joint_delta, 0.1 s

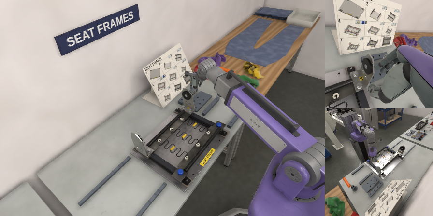R joints 21 99 62 -11 -67 35, 648 -237 248, 8 15 -99, 62 -78 -7, 37, tips 15 22 121, 21 74 123, 4 75 123, -13 77 120, -28 78 107. Torso joints 716. Base. Camera 166 605 999, 47 -56 -68, -79 -61 -4

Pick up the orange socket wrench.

R550518537493456513505t500497500i500502500m500501500r500500500l500500500 B500500500
